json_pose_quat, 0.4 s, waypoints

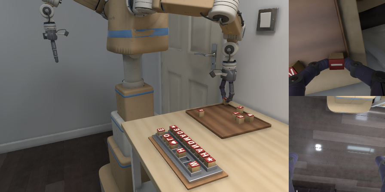R 387 -129 252, 0 0 -100, 0 100 0, 126, tips 0 -74 146, 0 74 147. L -315 406 46, 0 0 -100, -31 -95 0, 18, tips 0 18 145, 0 -17 146. Base. Camera 411 1083 395, -38 -86 -33, -91 42 -5
{"right": {"position": [0.387, -0.129, 0.252], "rotation": [0.001, 0.000, -1.000, 0.001], "gripper": 0.126, "thumb": [0.000, -0.074, 0.146], "index": [0.000, 0.074, 0.147]}, "left": {"position": [-0.315, 0.406, 0.046], "rotation": [0.002, 0.987, -0.158, 0.000], "gripper": 0.018, "thumb": [0.000, 0.018, 0.145], "index": [0.000, -0.017, 0.146]}, "base": [0.000, 0.000, 0.000]}

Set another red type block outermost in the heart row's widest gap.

{"right": {"rotation": [0.001, 0.000, -1.000, 0.000]}, "left": {"position": [-0.301, 0.423, 0.083], "rotation": [0.002, 0.982, -0.188, 0.003], "gripper": 0.004, "thumb": [0.000, 0.006, 0.141], "index": [0.000, 0.000, 0.139]}}
